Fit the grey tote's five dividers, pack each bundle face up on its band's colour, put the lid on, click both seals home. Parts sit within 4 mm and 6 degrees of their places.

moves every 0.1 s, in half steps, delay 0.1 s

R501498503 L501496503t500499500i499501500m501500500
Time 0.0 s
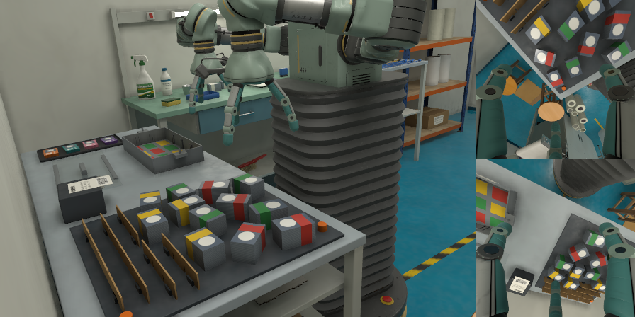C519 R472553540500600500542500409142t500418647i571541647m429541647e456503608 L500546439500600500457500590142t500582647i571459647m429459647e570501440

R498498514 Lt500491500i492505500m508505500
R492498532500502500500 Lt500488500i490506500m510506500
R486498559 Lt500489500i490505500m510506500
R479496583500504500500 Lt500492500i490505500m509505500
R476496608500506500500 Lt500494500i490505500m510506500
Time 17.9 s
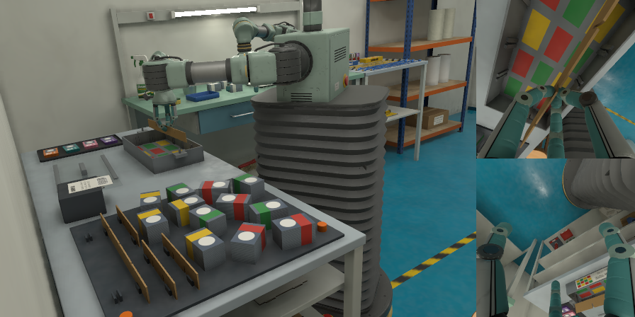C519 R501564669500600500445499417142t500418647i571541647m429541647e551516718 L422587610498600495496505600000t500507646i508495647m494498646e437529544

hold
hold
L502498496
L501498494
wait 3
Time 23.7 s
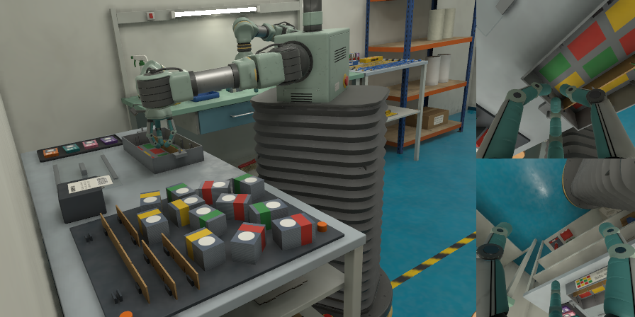C519 R501564669500600500445499417142t500418647i571541647m429541647e551516718 L423592571497600496461503592017t500516646i515492646m486492646e441534508

R503498499 L510498355500448500500
L511498357500448500500t500501500i501499500
L509496361500448500500
L510496364501448498500t500501500m499500500
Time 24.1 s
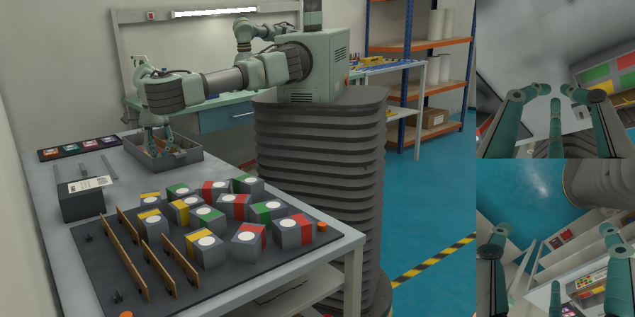C519 R501564669500600500445499417142t500418647i571541647m429541647e551516718 L424592549499600496437502578019t500517646i515491646m485491646e450534488

L510498364501448498500
L509498366502448501500
L509498366502448501500
L509496367502448501500t500501500i501500500m499499500
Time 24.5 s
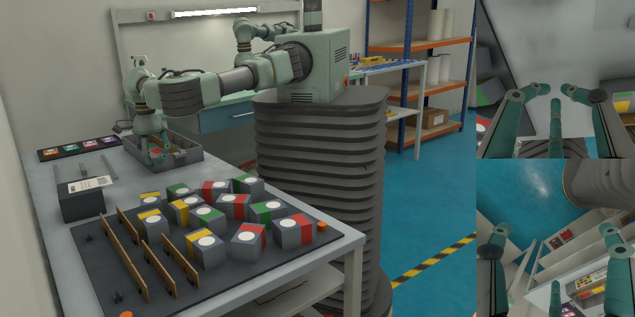C519 R501564669500600500445500417142t500418647i571541647m429541647e551516718 L424592528500600497419502558020t500518646i516491646m484491646e462533473

L509496367500448500500
L509496367500448500500
L509496367500450500500
L509496366502448501500t500501500i501499500
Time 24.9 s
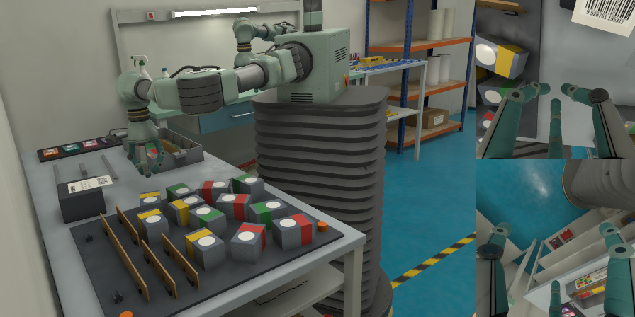C519 R501564669500600500445500417142t500418647i571541647m429541647e551516718 L425592508501600498406502533022t500519646i516491646m484490646e474530462

L510496364501448503500
L511498362501448503500
L511498357499448502500
L510496355500448500500
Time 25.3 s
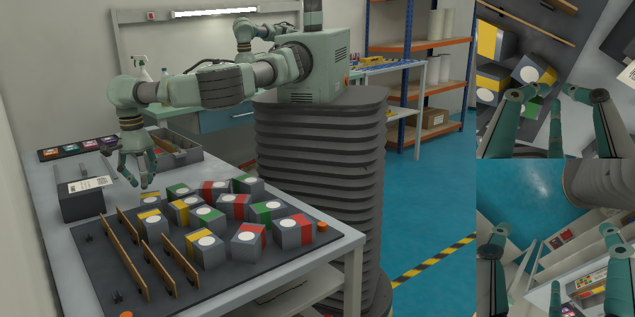C519 R501564669500600500445500417142t500418647i571541647m429541647e551516718 L425592489501600499401501510023t500520646i517490646m483490646e486527455

L511496353500450500500
L512496351501450503500e541494484
L510496350499452502500e529498489
L511496348499454502500e519502493
